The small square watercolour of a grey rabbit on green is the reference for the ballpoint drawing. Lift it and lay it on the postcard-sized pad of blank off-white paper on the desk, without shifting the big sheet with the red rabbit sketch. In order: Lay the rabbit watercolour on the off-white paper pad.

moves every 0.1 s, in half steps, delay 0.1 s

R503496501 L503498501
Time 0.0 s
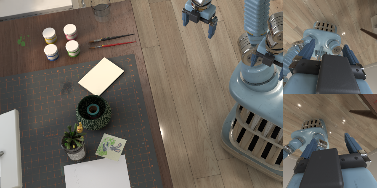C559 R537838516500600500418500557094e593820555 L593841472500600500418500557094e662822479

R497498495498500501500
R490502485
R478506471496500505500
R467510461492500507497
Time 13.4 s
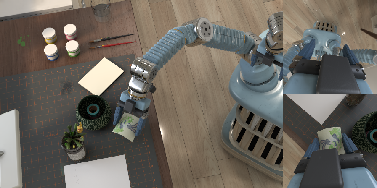C559 R471870435470580448414500550079e537849524 L593841472500600500418500557094e662822479

R523486588502506499500
R516486601504508498500
R505486613504510498500
R486488617504512498500
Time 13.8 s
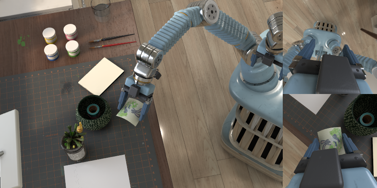C559 R475869451468580450416500554079e544840540 L593841472501600500418500557094e662822479

R466488614502512499500
R448488606502512499500
R434490600502512499500e485514522
R427492588504510498500e466526514
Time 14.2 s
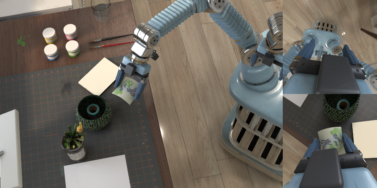C559 R469867472464581453421500561079e551835550 L593841472500600500418500557094e662822479

R425496580504508498500e457534505
R430500563
R435504551
R442506536
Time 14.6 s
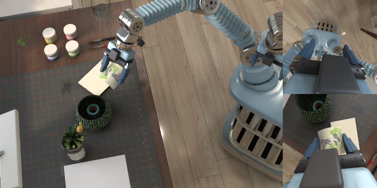C559 R455867488463582456424500565079e544840551 L593841472500600500418500557094e663822479

R450506525
R465510515
R476512511
R489512506
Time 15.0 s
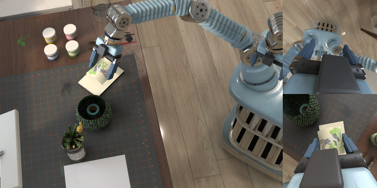C559 R445869493463582456424500565079e536848548 L593841472500600500418500557094e663822479

R496508502
R502504499
hold
hold
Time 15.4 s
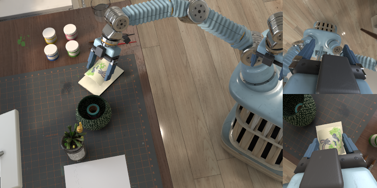C559 R443871494463582457424500565079e535849548 L593841472500600500418500557094e663822479

R503504501
R503510501
R503518501498502501500
R503518501
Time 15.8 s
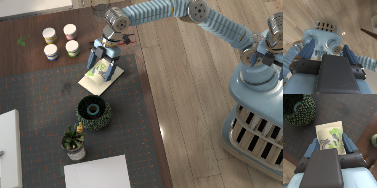C559 R443873494463582457424500565079e535848549 L593841472500600500418500557094e663822479

R503516501
R504510498
hold
hold
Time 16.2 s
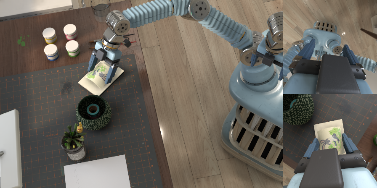C559 R443877494462582456424500566079e536847551 L593841472500600500418500557094e663822479

hold
R503496501500500500504
hold
R503496501500500500504
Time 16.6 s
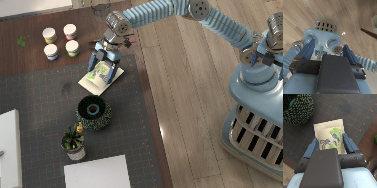C559 R443877494462582456424500566084e537847551 L593841472500600500418500557094e663822479

hold
R502496499500500500503
hold
R503496501500500500503
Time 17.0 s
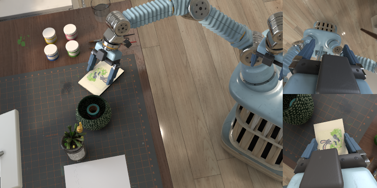C559 R443877494462582456424500566091e537847551 L593841472500600500418500557094e663822479

hold
R501494502
R503486501
R504476503
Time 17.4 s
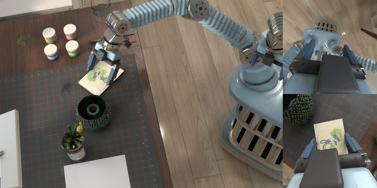C559 R443877494462582456424500566094e536847551 L593841472500600500418500557094e663822479

R509460509
R515448515
R521436523
R526432527
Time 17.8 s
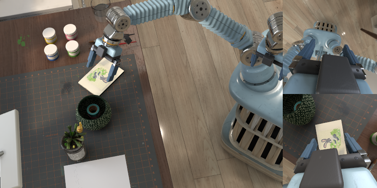C559 R444871495462582456425500566094e537847550 L593841472500600500418500557094e663822479

R527436529
R526444527
R520458521
R516468516
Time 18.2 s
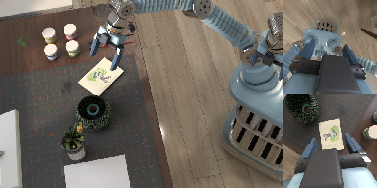C559 R449860500462582456424500566094e540844550 L593841472500600500418500557094e663822479

R509480509
hold
hold
hold
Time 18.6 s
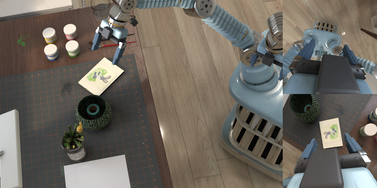C559 R451856502462582456424500566094e541843550 L593841472500600500418500557094e663822479

hold
hold
hold
hold
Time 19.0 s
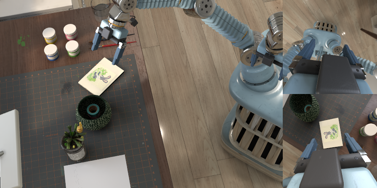C559 R450856502462582456424500566094e541843550 L593841472500600500418500557094e663822479

hold
hold
hold
hold
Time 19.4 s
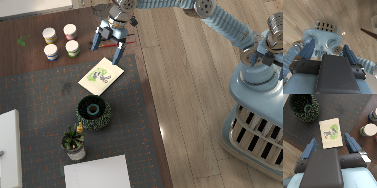C559 R450856502462582456424500566094e541843550 L593841472500600500418500557094e663822479

done
